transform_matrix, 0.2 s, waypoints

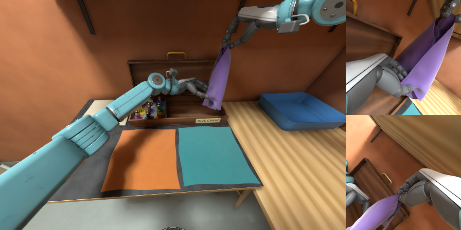R 612 -209 334, 47 25 -85, 74 41 53, 0, tips 14 44 122, 22 53 124, 4 54 124. L 599 -173 157, -43 -83 -34, -89 46 0, 26, tips 16 -27 124, 21 -67 125, 4 -68 125. Base. Head -3 43. Camera 185 -4 427, 73 -4 -68, -5 -100 0
right matrix: -0.478 0.743 0.468 0.612 0.878 0.406 0.252 -0.209 -0.002 0.531 -0.847 0.334; gripper: 0.000; thumb: 0.014 0.044 0.122; index: 0.022 0.053 0.124; middle: 0.004 0.054 0.124
left matrix: -0.158 -0.887 -0.435 0.599 -0.301 0.463 -0.834 -0.173 0.941 -0.001 -0.339 0.157; gripper: 0.026; thumb: 0.016 -0.027 0.124; index: 0.021 -0.067 0.125; middle: 0.004 -0.068 0.125
base: 0.000 0.000 0.000
head: -0.051 0.750

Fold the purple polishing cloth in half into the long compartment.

right thumb: 0.017 0.054 0.118; index: 0.020 0.045 0.122; middle: 0.004 0.052 0.123
left matrix: -0.157 -0.887 -0.435 0.600 -0.301 0.462 -0.834 -0.172 0.941 0.000 -0.339 0.157; gripper: 0.012; thumb: 0.017 -0.040 0.121; index: 0.021 -0.059 0.123; middle: 0.004 -0.065 0.124
head: -0.051 0.747
